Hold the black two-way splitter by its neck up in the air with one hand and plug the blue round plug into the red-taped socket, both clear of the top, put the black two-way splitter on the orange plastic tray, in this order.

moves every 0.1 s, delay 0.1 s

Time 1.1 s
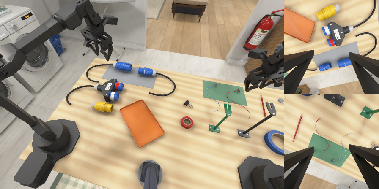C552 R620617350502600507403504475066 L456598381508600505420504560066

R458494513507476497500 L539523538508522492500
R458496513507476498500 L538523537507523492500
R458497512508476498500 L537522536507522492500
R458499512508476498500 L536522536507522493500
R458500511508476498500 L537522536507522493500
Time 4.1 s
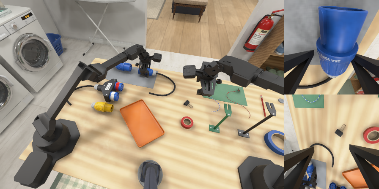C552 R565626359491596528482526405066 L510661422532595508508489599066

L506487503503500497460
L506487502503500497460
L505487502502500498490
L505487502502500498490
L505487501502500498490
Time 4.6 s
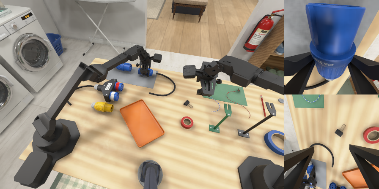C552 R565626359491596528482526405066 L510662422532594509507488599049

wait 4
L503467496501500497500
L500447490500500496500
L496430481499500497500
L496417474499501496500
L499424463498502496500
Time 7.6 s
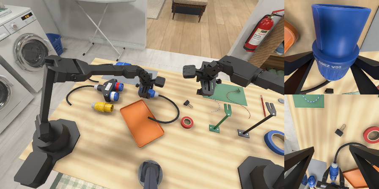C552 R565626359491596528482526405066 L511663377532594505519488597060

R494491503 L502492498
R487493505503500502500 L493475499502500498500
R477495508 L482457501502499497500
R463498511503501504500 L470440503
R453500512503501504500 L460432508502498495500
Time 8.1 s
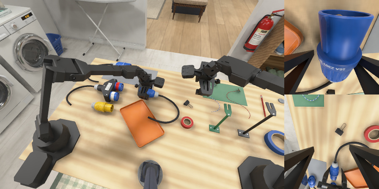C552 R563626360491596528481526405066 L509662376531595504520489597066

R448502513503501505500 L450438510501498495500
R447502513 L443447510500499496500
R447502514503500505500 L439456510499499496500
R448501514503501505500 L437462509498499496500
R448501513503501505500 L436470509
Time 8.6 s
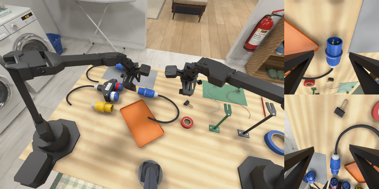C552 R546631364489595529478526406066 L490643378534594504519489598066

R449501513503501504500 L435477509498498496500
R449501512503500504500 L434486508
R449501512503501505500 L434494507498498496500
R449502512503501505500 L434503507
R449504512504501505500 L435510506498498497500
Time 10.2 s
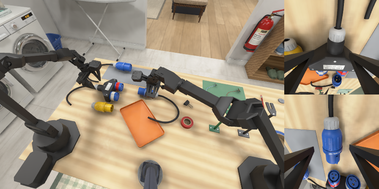C552 R510648374483594531473526407066 L434648384538592495517499599066

R499497507502501501500 L511503511
R499504510 L515510513501500501500
R497509512502502501500 L517516512501501501500
R496512514 L516523506500502501500
R496513515503501502500 L514527501499501500500
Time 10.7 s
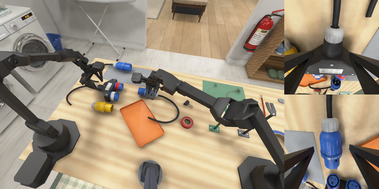C552 R509653375484594530474526407066 L436652386537593493517500599066

R496509515503500502500 L512523499
R496503514 L510518498
R497496512 L507510498
L505504499
hold
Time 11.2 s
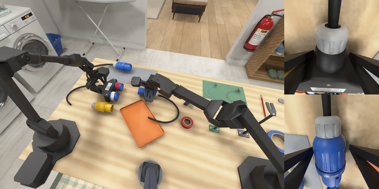C552 R508661378485594530474526407066 L440661386536593492517502599066

R499486507503500503460 L503499499501501500460
R499486507503500503460 L503499499501501500460
R499486507502500502460 L503498500501501500460
R500486506502501502460 L503498500501501499460
R500486505502501502490 L504498500501501499460
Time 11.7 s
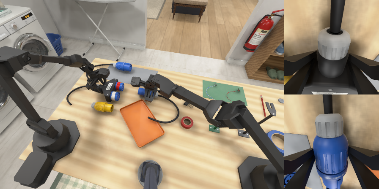C552 R508662378485594531474526407050 L440662385536593492517502599046

R499486506502501502490 L503498500501501499462
R499486506502501502490
hold
hold
hold
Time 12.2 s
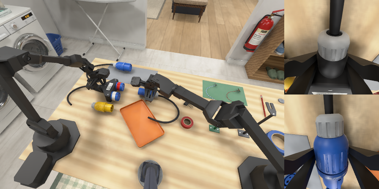C552 R508662378485594530474526407049 L440662385536593492517502598038

hold
R501467504503500503500 L508477506504500499500
R504449501504500503500 L512456510506499498500
R509431496503499504500 L515435510
R513417491503499505500 L518419508508499496500
R518417482499499506500 L521419497
R525426473494499506500 L526426485
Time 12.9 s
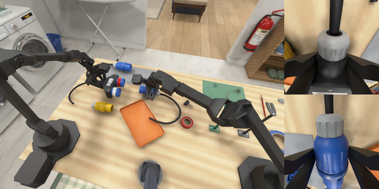C552 R510653376486595529475525407049 L442651386536593494516501599038

R530439466489498506500 L535443469504500497500
R532450463486498506500 L542461457503500497500
R532460462484498506500 L546474450
R532467462482497507500 L547484446502500496500
R531470461482497507500 L548487446
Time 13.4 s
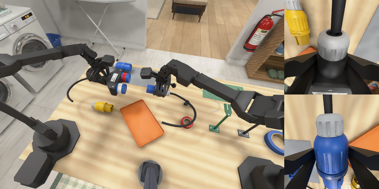C552 R521639362482598511477507403049 L454634374537593495514500599038

R531471460482497507500 L550488447503499496500
R530471459482498507500 L552487448503499496500
R528471459482497507500 L554487450502499495500
R527473460483498507500 L551487452
R525474463484498506500 L548487456502499495500
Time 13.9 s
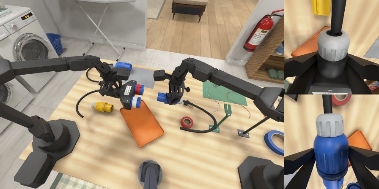C552 R533635346478596482482478404049 L473634352537593495512500599038

R522476468487498506500 L542487463
R517478475490498505500 L535487471
R511480484 L525487483502500495500
R506482492498500504500
hold
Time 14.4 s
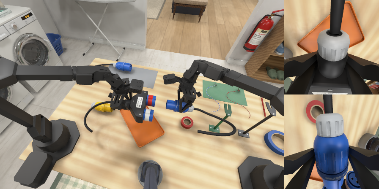C552 R541632334476589462485458410049 L486634337537593496512500599038

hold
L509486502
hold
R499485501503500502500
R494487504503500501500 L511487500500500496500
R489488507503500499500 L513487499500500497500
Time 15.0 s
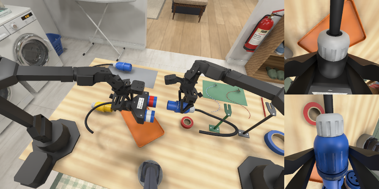C552 R542632333476589460486456411049 L486634336538593496512500599038

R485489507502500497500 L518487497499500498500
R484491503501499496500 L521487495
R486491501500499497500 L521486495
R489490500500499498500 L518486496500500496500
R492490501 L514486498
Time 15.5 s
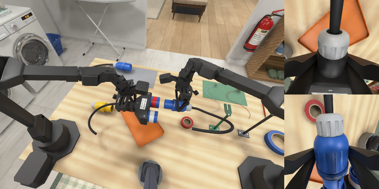C552 R538631335481590460483457411049 L490634335536593494512502599038

hold
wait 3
R495490500502500502500
R493490500502501503500 L508487501502500496500
R490489499501502505500 L507487502503501497500
R488489499501502506500 L507487503504502496500
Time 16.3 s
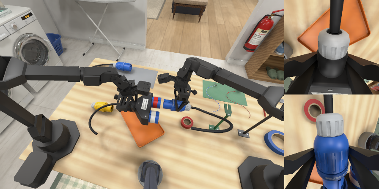C552 R537631335482590459482456412049 L491634335536593494512502599038

R488489500501502506500 L508487502
R489490500502502506500 L510486502503502494500
R489490501502502505500 L510486503
R489490501502502505500 L510486503503502494500
R490490500502502505500 L510486503
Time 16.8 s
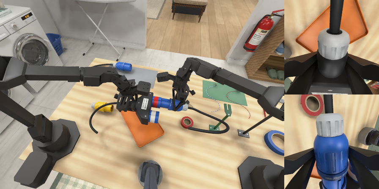C552 R534631335476589460481456412049 L491634336536593496513499599038

R489490501 L512486502
R488490501 L513487500502500495500
R490490500501500503500 L513487499
hold
hold
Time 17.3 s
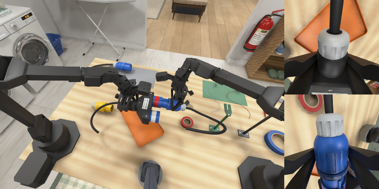C552 R532631336474588461481455413049 L492634336537593497513498599038

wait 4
R481486496503499505500 L519480491501502493500
R469483492504498508500 L527475484501504490500
R465482489505497509500 L530473480502505489500
R457479484505496512500 L536468473502508487500
R430470468506494519500 L555452451502513479500
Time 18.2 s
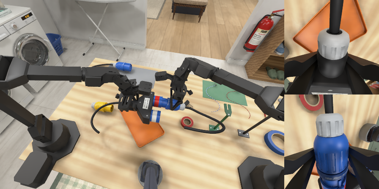C552 R532631337474588461480456412049 L493634337536593498512498599038

R403460452507491527500 L574436430502519471500
R396458447507490528500 L577433424502520469500
R501490499501500501500 L502492500501500498500
L498490499
hold
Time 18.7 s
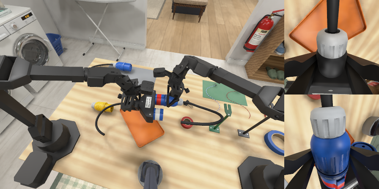C552 R527630340468589466481459411048 L496635337538592499511497599038

R514487492498499497500
hold
hold
R514485498500500499500
R515486503501501499500 L500488508502499497500
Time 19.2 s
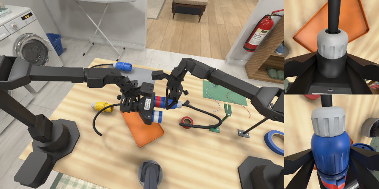C552 R527631338470588464481458411048 L494635335536593497512498599038

R524489508500502497500 L492493513501497500500
R531490512500503495500 L486497516501496502500
R532491513 L485498517501496503500
L484498518
hold
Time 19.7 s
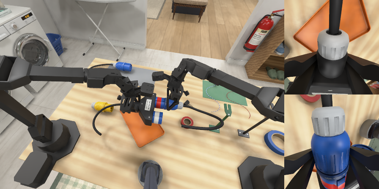C552 R527632337471588463481457412048 L495635335536593497512499599038

R531489516
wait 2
R523488506500497497500 L494491505500494499500
R516488498499490497500 L503485494500491495500
R512489500499484498500 L504484489501487495500
R506492506501480499500 L499486491503483496500
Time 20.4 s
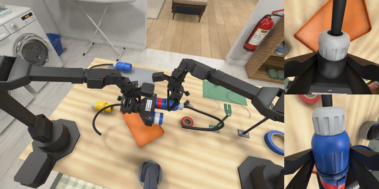C552 R529631335473588460483455412048 L496635333537593497509500600038

R500496510502479500500 L495490494504482498500
R498498510503479501500 L494493496505481498500
R496502510503479501500 L493500496505481500500
R496507509502480501500 L493508497505482501500
R499519506501484500500 L494520499504486501500
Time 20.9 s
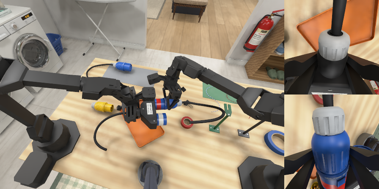C552 R527633338484589457508457410048 L496636327537593507483499599038

R504531503500488499500 L496531502504490501500
R507538502 L497540505503494501500
R507539501 L497541507
R508534500 L497537508
R508528500 L496530508
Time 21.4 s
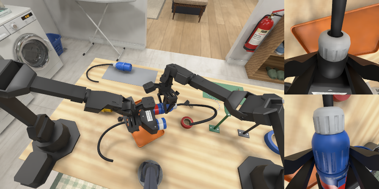C552 R525646339490589456521458412048 L495648324535593514470496595038

R508523499499498499500 L494526508501498502500
R509520499499498498500 L492523509501498503500
R509514499 L492517509
hold
hold
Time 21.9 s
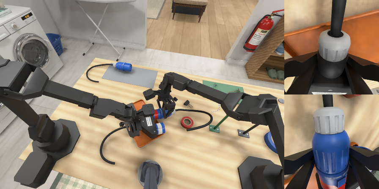C552 R525657338490589455520458412048 L495659324534593514471496596038

L493502509
hold
hold
R512487498498496497500 L501487503500497498500
R513478496498495496500 L508475498500496494500
R506474503497490494500 L504472499499491492500
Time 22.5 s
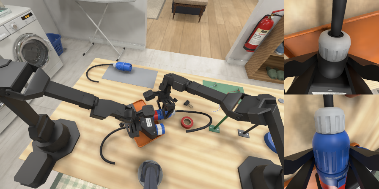C552 R525657338491589455520458412048 L495659324534593515472495596038

R496475515500486496500 L497475506500486492500
R487484523505485501500 L491483512500484493500
R484493522509488506500 L488491512500484494500
R488498517509492506500 L491499510500488495500
R494500512 L495505508500492497500
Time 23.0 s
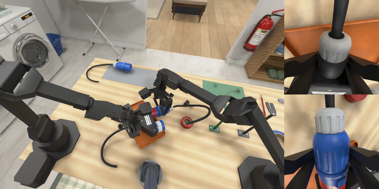C552 R523653341500589455531457415048 L494656323536591519459498591038

R499504507504496502500 L496509506499495499500
R502507504502497501500 L496512505499496500500
R503505503 L496510504
R504500503501498500500
L496504505500497501500
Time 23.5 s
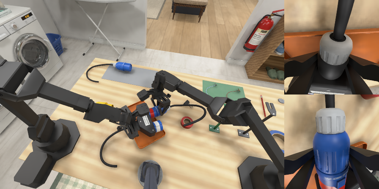C552 R521657343499591459536462415048 L492660324537591520454499589038

hold
L496503506
hold
R504497503501499499518 L496503506500497502528
hold
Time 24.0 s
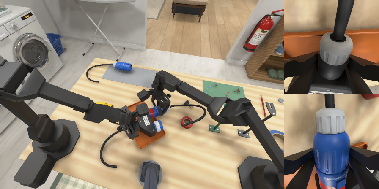C552 R521657343499591459536462415048 L492660324537590521454499589038

hold
hold
hold
hold
R501490502 L502494501500499498500
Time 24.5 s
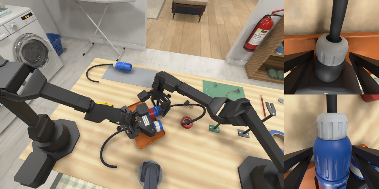C552 R522658343501591459536461415066 L491661325535591521453497588066

R509480501499500500500 L507476497500501495500
R518469501497500498500 L509467495500501494500
R518466502 L510467494
R512467505500501501500 L511474495
hold
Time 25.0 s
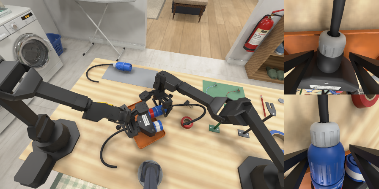C552 R526657342505589455535456417066 L491657324536591521452498588066

hold
hold
hold
hold
hold
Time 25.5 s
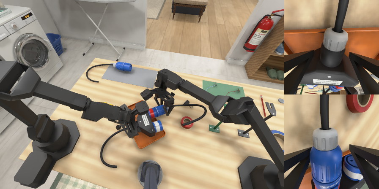C552 R527655343506589454534455417066 L492656324536591521452498588066

hold
R499471508 L505473500498502494500
R499462513503501504500 L500460503497501493500
R501445520505502506500 L492447509495500492500
R506438522507503508500 L483442517494499492500
R513434522508503509500 L474442523495499493500
R519435520508503509500 L469447526496498494500
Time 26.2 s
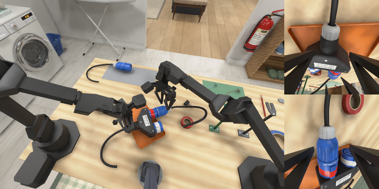C552 R527644346503590456535458416066 L489645325541590516455504589066

R519436516 L472456524497498495500
R516443511507502507500 L479466519
R511457506506501506500 L487477512
hold
L499489503500500497500
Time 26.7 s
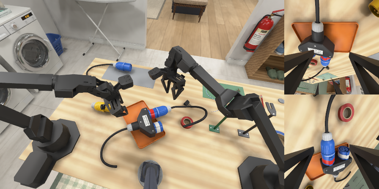C552 R533630352497592460534463413066 L479631334544589513454509588066

hold
hold
R496489497503501503500 L509500498502501499500
R491498494504502502500 L518509493503502500500
R485505491504503503500 L526518485504504502500
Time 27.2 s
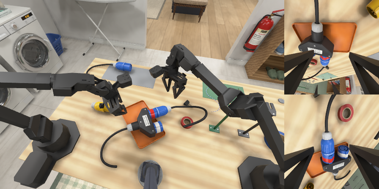C552 R534629352496592461534464413066 L479630334544589513454510588066

R480509487505503503500 L532521478505506502500
R477509484505504504500 L535522476506507502500
R477509485506504504500 L535522477506507502500
R480504487505504504500 L531517479505507502500
R485499491505503504500 L525511483504505501500
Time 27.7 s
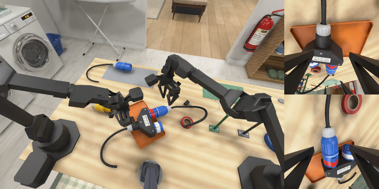C552 R528640348493593463529466411066 L488642327538591515459502591066

R490492494 L518504489
hold
L510494498501501497500
L508492499
L507493499
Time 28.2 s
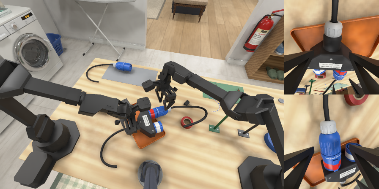C552 R524645346492593464527468409066 L492647323536592517463497593066

R496483499502499504500 L503499500500500498500
R495487498502499505500 L499507502499499499500
R494495495501498506500 L499516502
R493502492 L500522503
R492505490502499505500 L504524504
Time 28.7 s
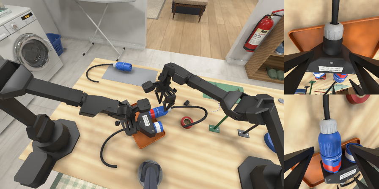C552 R524647345490593463528467410066 L492650323536592516463498593066

R491505489 L507524504
R491502490 L507521504
R492497493 L506515504
R493490496 L505508504
L503503503
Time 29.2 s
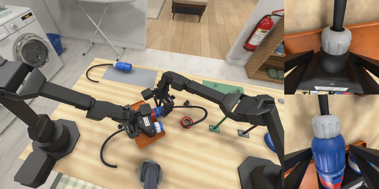C552 R523656342490592463528467410066 L494659323536592516463498593066

hold
R495482499503499504460 L502498502500500498460
R495482499503499504460 L502497502500500498460
R495481499503499504460 L502497502500500499460
R495480499502499504460 L502496502500500499460
